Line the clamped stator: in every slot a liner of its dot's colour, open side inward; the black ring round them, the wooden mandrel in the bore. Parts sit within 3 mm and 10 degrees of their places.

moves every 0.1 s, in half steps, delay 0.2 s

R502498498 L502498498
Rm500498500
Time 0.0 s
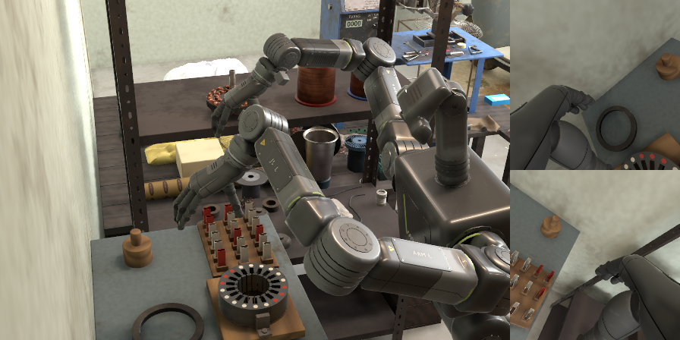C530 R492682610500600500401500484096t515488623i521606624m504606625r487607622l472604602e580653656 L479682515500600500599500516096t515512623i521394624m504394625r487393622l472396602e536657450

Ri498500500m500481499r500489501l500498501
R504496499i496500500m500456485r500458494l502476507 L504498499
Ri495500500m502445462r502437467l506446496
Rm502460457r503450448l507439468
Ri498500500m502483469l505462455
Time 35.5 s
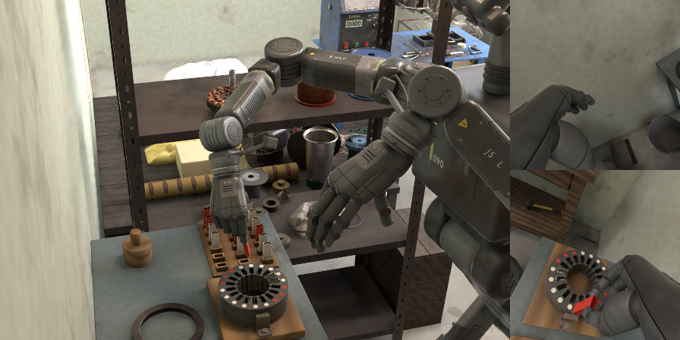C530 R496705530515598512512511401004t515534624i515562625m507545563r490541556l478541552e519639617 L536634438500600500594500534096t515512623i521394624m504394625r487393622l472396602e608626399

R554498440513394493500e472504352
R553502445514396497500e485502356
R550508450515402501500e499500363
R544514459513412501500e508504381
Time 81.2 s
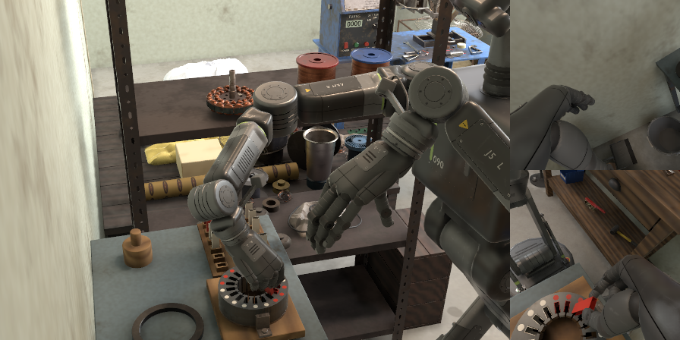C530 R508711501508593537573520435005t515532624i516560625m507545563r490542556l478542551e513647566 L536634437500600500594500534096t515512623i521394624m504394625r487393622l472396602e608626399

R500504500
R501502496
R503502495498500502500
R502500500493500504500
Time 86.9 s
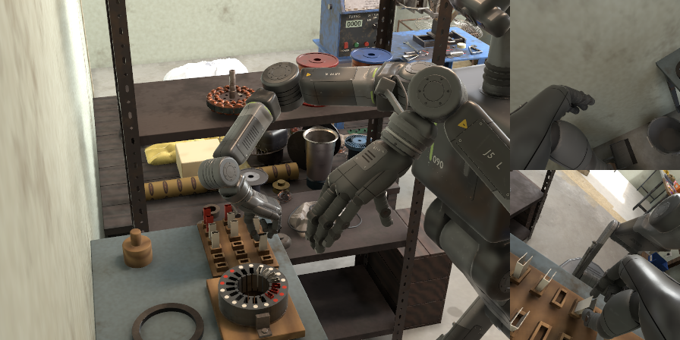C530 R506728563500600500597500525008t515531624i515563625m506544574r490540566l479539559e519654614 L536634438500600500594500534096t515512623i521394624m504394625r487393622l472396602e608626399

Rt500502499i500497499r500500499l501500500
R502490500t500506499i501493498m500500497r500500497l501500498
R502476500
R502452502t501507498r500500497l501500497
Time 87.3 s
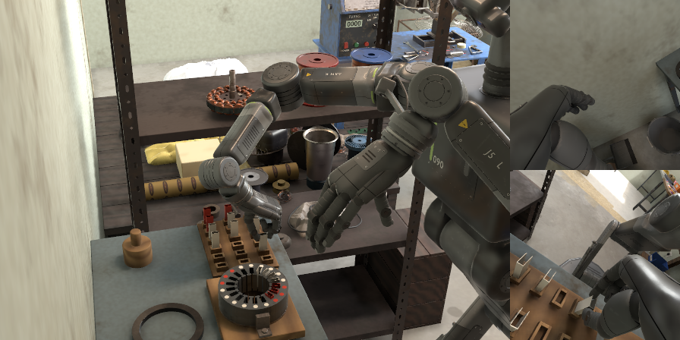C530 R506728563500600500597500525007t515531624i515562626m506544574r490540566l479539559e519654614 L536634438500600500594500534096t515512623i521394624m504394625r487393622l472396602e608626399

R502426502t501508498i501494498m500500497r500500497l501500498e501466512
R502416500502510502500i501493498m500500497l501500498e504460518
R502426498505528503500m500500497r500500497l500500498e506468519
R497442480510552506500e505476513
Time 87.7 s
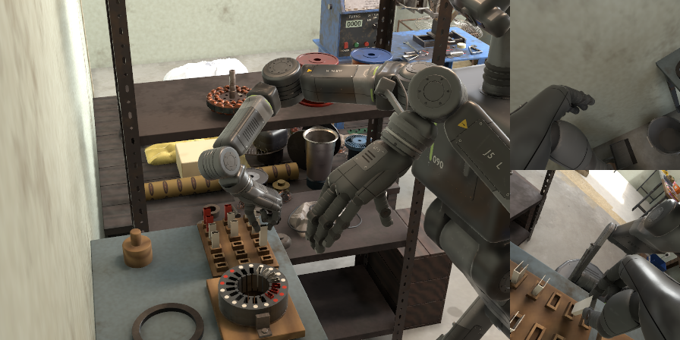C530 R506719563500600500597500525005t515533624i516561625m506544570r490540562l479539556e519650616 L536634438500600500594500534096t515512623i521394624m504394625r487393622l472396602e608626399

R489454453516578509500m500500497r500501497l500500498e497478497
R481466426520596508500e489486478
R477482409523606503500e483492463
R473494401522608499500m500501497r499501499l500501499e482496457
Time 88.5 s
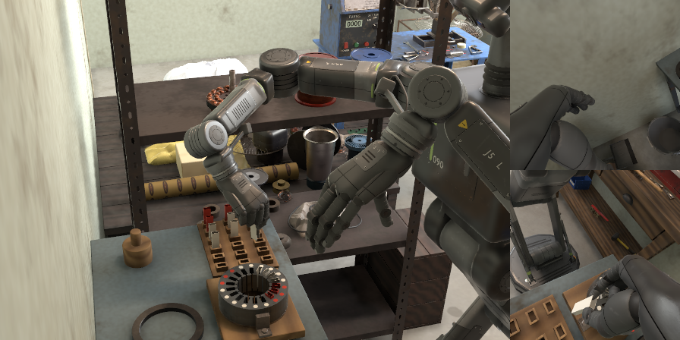C530 R500705540508597522569511429005t515533624i516561625m506545563r490541557l478540552e516643609 L536634438500600500594500534096t515512623i521394624m504394625r487393622l472396602e608626399

R485522454508562492500
R489524470505544495500
R494518483503524497500
R498510492502510500500
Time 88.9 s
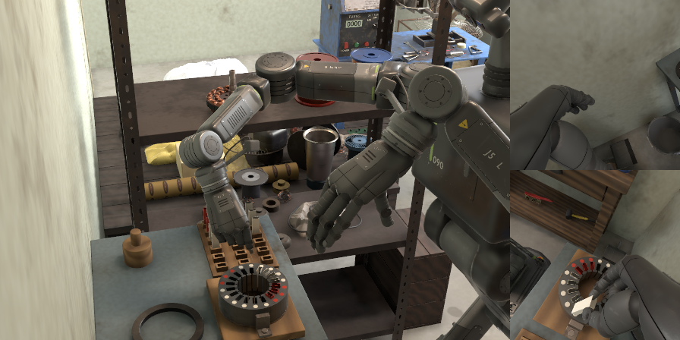C530 R496707527527594523524516404005t515533624i516561625m506545562r490542556l478541551e514644603 L536634438500600500594500534096t515512623i521394624m504394625r487393622l472396602e608626399

R502504498
hold
hold
hold
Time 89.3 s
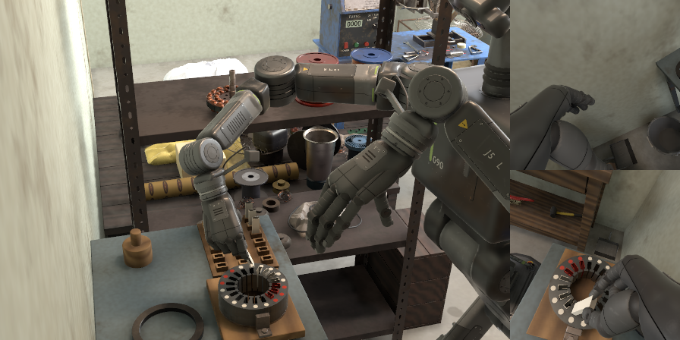C530 R495710524531593521513518403005t515533624i516561625m506545562r490542556l478541551e514645602 L536634438500600500594500534096t515512623i521394624m504394625r487393622l472396602e608626399

R500506502500502502500
R502512502
R502512502
R500506502
R498504498
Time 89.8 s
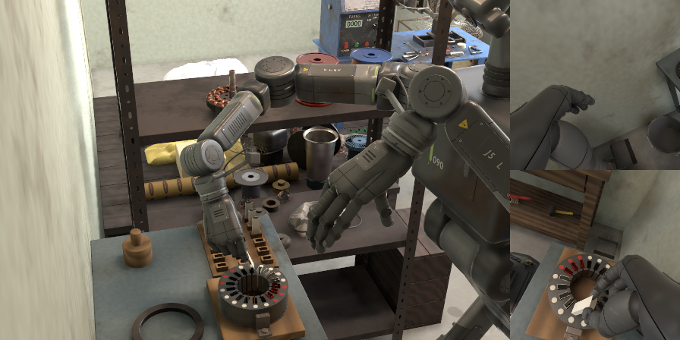C530 R495712524530593521512518402005t515533624i516561625m506545562r490542556l478541551e514646602 L536634438500600500594500534096t515512623i521394624m504394625r487393622l472396602e608626399

R497502497
R499502494500500502500
R500500498499502506500
R510500508488504519500e512488544
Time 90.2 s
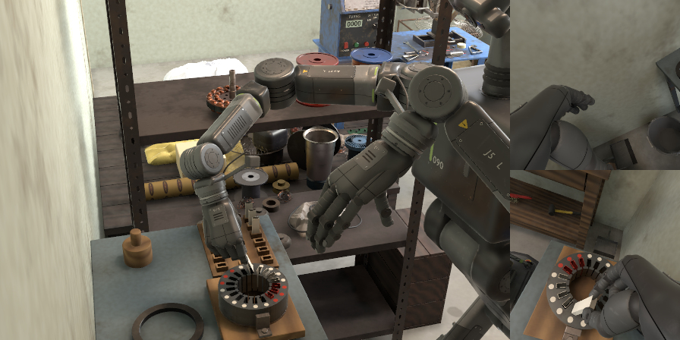C530 R495713524530593521513518402005t515533624i516561625m506545562r490542556l478541551e514647601 L536634438500600500594500534096t515512623i521394624m504394625r487393622l472396602e608626399

R521498520475506534500e525486583
R531500526467504542500e538492602
R532500525466502541500
R522500517477502526500
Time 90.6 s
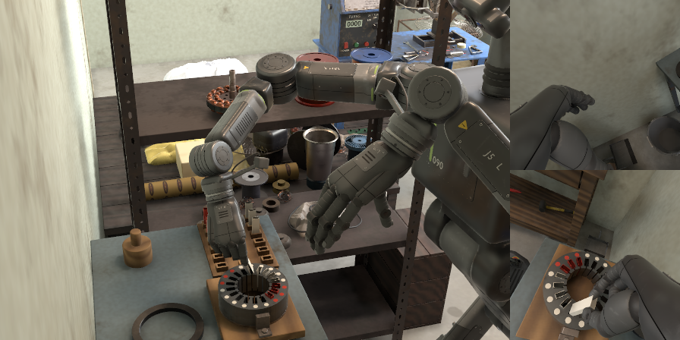C530 R496714524519597514508513401005t515533624i516561625m506545562r490542556l478541551e516645609 L536634437500600500594500534096t515512623i521394624m504394625r487393622l472396602e608626399

hold
hold
hold
hold
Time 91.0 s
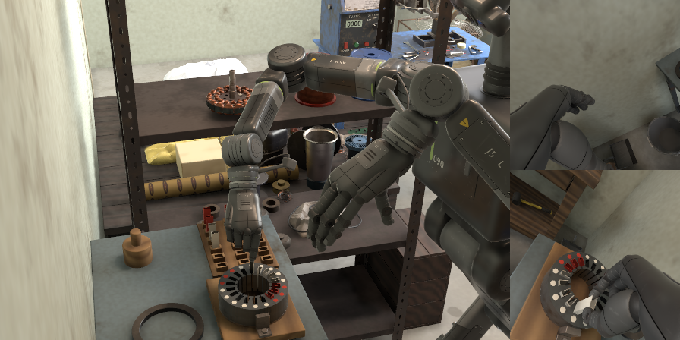C530 R499714527499600498506498400005t515533624i516561625m506545562r490542556l478541551e522645622 L536634438500600500594500534096t515512623i521394624m504394625r487393622l472396602e608626399

R502510502
R502524502
R502534502
R502536500t501506499i500495499r500501500
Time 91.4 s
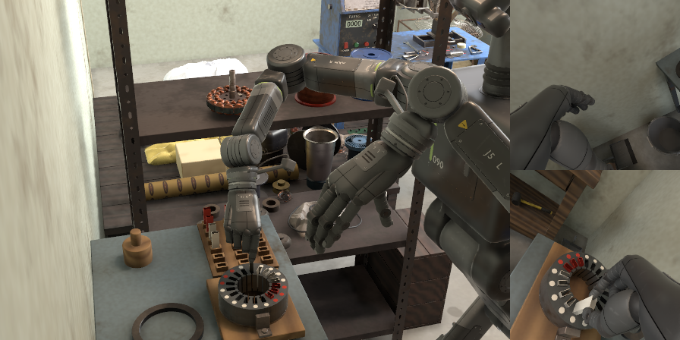C530 R499715527500600498506498400005t515533624i516561625m506545562r490542556l478541551e522645621 L536634438500600500594500534096t515512623i521394624m504394625r487393622l472396602e608626399

R502526500t500502500i500498500
R502516502t500499500i500501500r500499500
Rt500499500r500499500
R502500502t500498500i500502500
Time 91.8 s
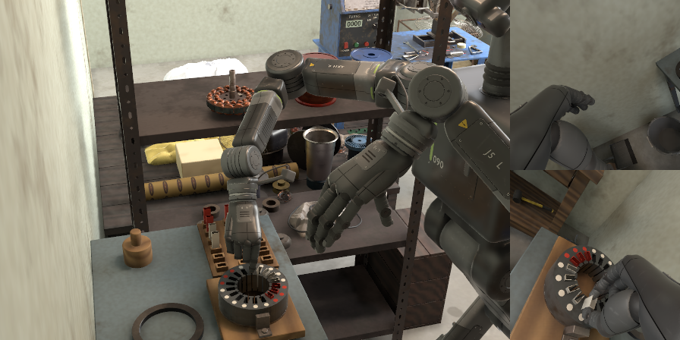C530 R499722527500600498506498400006t515533624i515562625m506545562r490543556l478541551e521649620 L536634438500600500594500534096t515512623i521394624m504394625r487393622l472396602e608626399

Rt500498500i500502500
Rt500497500i500502500
Rt500497500i500502500m500499504r500500503l500500502
R502494502i500502500r500499503l500499503
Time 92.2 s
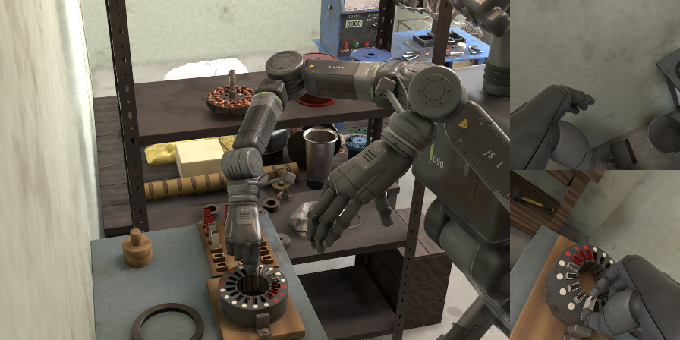C530 R499722527500600498506498400009t515531624i516564625m506545562r490542556l478541551e521649620 L536634438500600500594500534096t515512623i521394624m504394625r487393622l472396602e608626399

R502482502t500498500m500499505r500499507l501497504
R499468506500510500500m500498505l501499505
R490458521500534500500m500500507
R478458540500558500500r500500502l500501503e525460546
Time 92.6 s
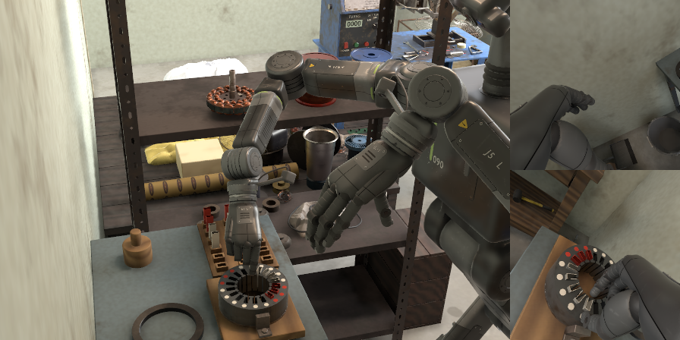C530 R499721527500600498506498400012t515528624i516566625m507544566r490541560l478540554e521649620 L536634438500600500594500534096t515512623i521394624m504394625r487393622l472396602e608626399

R462472568500578500500i499500500r500500502l500500502e539476561
R452488587500590500500m500500502r500500502e551512568
R443498601502600498500e551528562
R440500604502604500500e541518546
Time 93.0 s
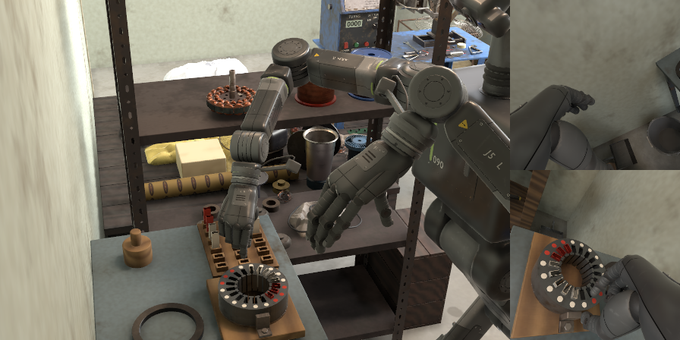C530 R495714534499600499472498404013t515527624i515566625m507544573r490540565l478540559e526643628 L536634438500600500594500534096t515512623i521394624m504394625r487393622l472396602e608626399

R444506595500596500500
R452514579500584500500
R462524560502566500500
R474528541502546500500
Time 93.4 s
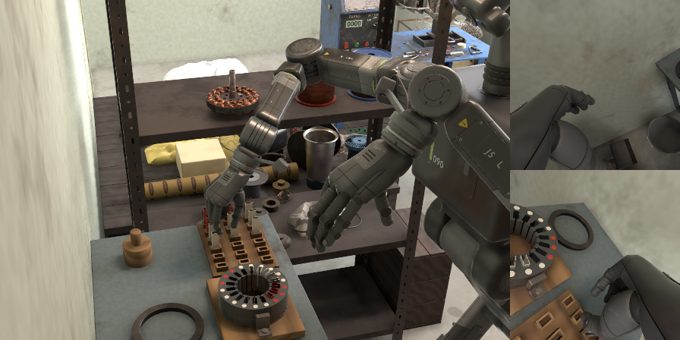C530 R484715554499600499418499443013t515527624i515567625m507543574r490540566l478539559e535647639 L536634438500600500594500534096t515512623i521394624m504394625r487393622l472396602e608626399

R485526526500526500500
R491520516
hold
R500502502
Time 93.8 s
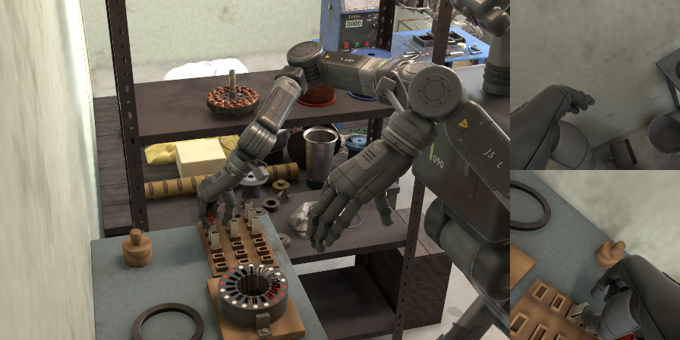C530 R478720564500600499403500474013t515527624i515567625m507543574r490540566l478539559e535650639 L536634438500600500594500534096t515512623i521394624m504394625r487393622l472396602e608626399

hold
hold
R502518500
R502536500t500502500i500497500
R502536500t500505500i500495500
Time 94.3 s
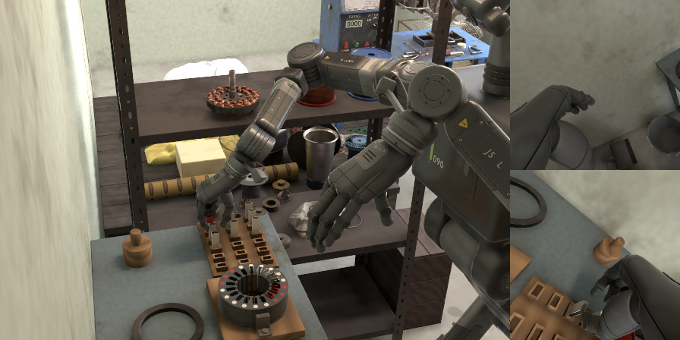C530 R477721565500600500403500475013t515527624i515567625m507543574r490540566l478539559e536650639 L536634438500600500594500534096t515512623i521394624m504394625r487393622l472396602e608626399

R502522500
Rt500501500
Rt501505499i501494499m500500498r500500499l501500499
Rt501510497i502490497m500500497r500500497l501500497
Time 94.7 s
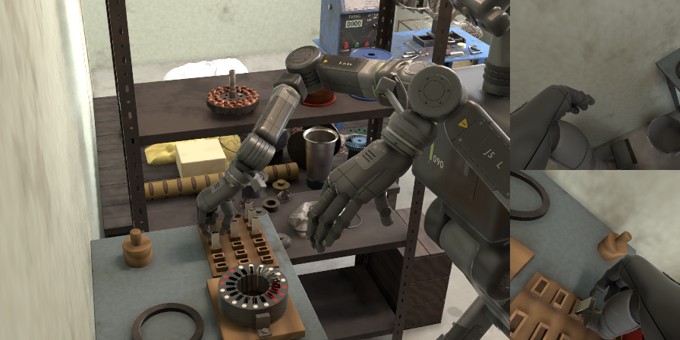C530 R477727565500600500403500475007t515531624i515563626m507543574r490540566l478539559e535652638 L536634438500600500594500534096t515512623i521394624m504394625r487393622l472396602e608626399

Rm500500497
Ri501491497m500500497r500500497
R500490502m500500497r500500497l500500498
R500478502m500500497l500500498
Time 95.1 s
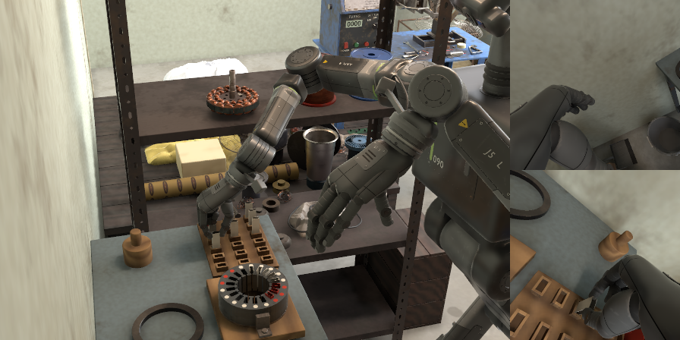C530 R477728565500600500403500475004t515533624i516560625m507543572r490540563l479540557e535653638 L536634438500600500594500534096t515512623i521394624m504394625r487393622l472396602e608626399

R502456500m500500497r500500497l500501498
R502434500e504472507
R502420500500494500500m500500497r500501497l500501498
R502420498497482497500
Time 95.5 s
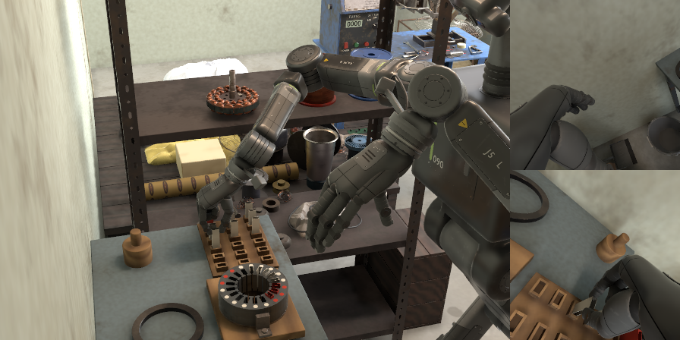C530 R477724565500600500403500475004t515533624i516560625m507544568r490540560l479540555e535651639 L536634438500600500594500534096t515512623i521394624m504394625r487393622l472396602e608626399

R511432475496460493500m500500497l500501498
R525446439493436487500r499501498l500501498
R537464401492418483500
R544482377494408481500m500501499r500501499
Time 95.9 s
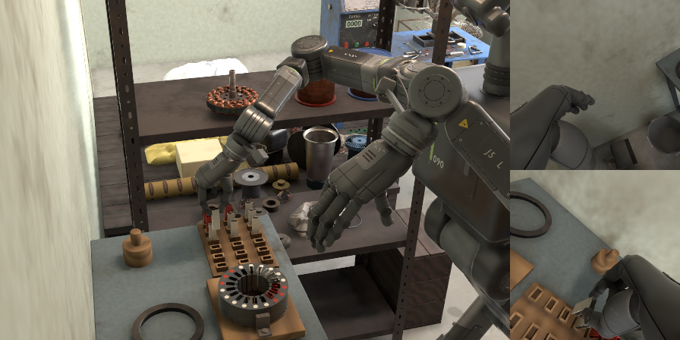C530 R478709563502600498407501463004t515533624i516560625m507544565r490541558l478541552e537645641 L536634438500600500594500534096t515512623i521394624m504394625r487393622l472396602e608626399

R548494368496406481500
R550498368499406480500e424510390
R549500372502410481500e429512377
R547498381504416483500e435512361
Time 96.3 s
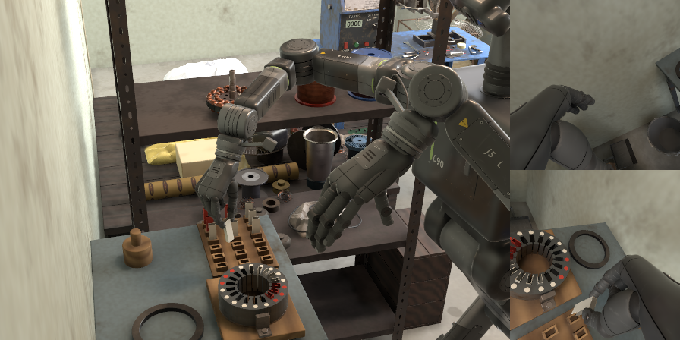C530 R486705541515599500444508417005t515533624i516560625m507544563r490542556l478542551e527645630 L536634438500600500594500534096t515512623i521394624m504394625r487393622l472396602e608626399

R543498394505426485500
R542498404505432487500
R537502418506442490500
R530508432506450492500
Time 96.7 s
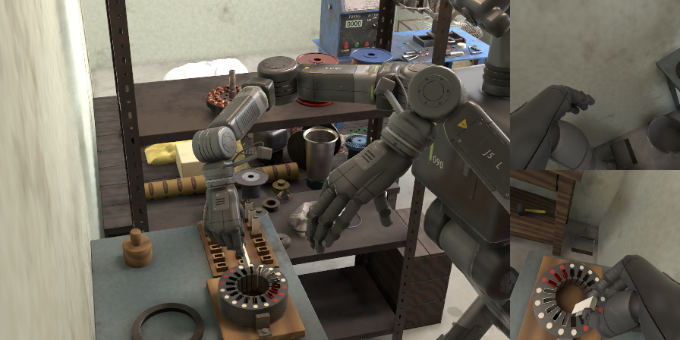C530 R495705518524596514500515401005t515533624i516560625m507545563r490542556l478542551e515648604 L536634438500600500594500534096t515512623i521394624m504394625r487393622l472396602e608626399

R525516447505458495500
R520520461505466497500
R513520475503478497500
R507516486502488500500
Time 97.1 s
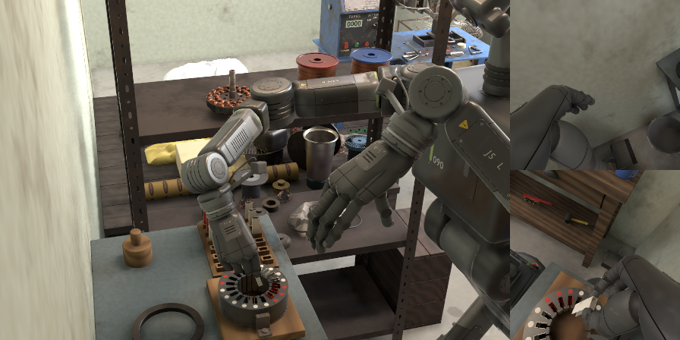C530 R501707503523594527536518408005t515533624i516560625m507545563r490542556l478542551e512651581 L536634437500600500594500534096t515512623i521394624m504394625r487393622l472396602e608626399

R503510495
R502502500500498500500
hold
hold
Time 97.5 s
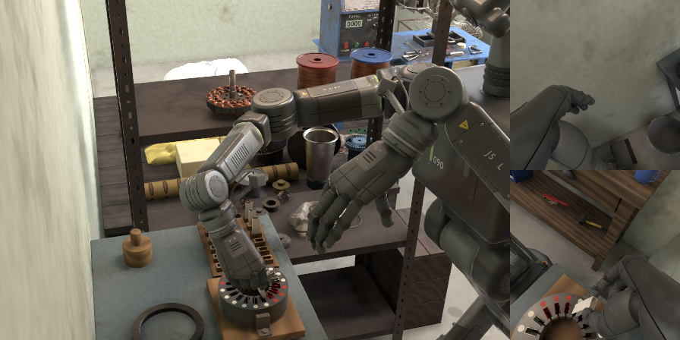C530 R503710499521593531546519413005t515533624i516560625m507545563r490542556l478542551e512653573 L536634437500600500594500534096t515512623i521394624m504394625r487393622l472396602e608626399

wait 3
R501498504
hold
R501498504
R501498504
hold
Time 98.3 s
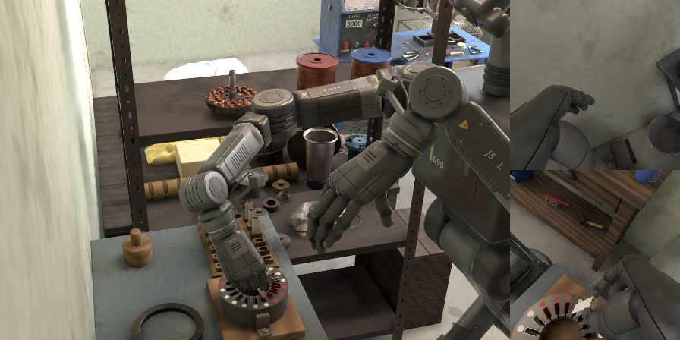C530 R503710499521593531547519413005t515533624i516560625m507545563r490542556l478542551e512653573 L536634437500600500594500534096t515512623i521394624m504394625r487393622l472396602e608626399

hold
R501506504
R501512504500500498500
R500512502
R500508500
R500504498e500496492
